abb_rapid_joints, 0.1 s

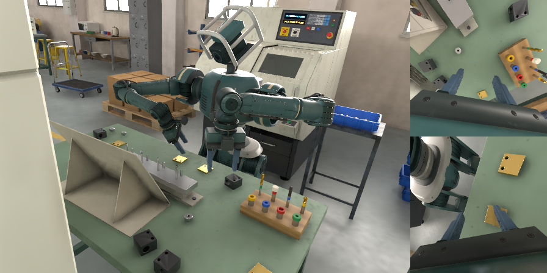R joints 82 51 -93 133 -71 73 -40, 223 -101 63, -44 30 -85, 83 50 -25, 66. L joints 112 48 -99 91 -75 97 -94, 486 257 208, -1 0 -100, -68 73 0, 66. Torso joints 367. Base. Camera 1121 612 631, -76 -51 -41, -57 82 6
T_ROB_R: MoveAbsJ [81.6,51.0,-93.1,133.4,-70.8,73.1,-39.7], vmax, fine, tool0;
T_ROB_R: g_MoveTo 66.1;
T_ROB_L: MoveAbsJ [112.2,48.0,-99.2,91.2,-74.6,97.3,-93.8], vmax, fine, tool0;
T_ROB_L: g_MoveTo 65.6;
Set_torso [367.0];
Set_base [0.0,0.0,0.0];

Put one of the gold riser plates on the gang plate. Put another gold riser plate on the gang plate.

T_ROB_R: MoveAbsJ [88.6,33.6,-96.9,133.6,-79.9,70.1,-8.2], vmax, fine, tool0;
T_ROB_L: MoveAbsJ [109.4,50.1,-101.5,84.4,-77.7,94.9,-94.7], vmax, fine, tool0;
Set_torso [364.9];
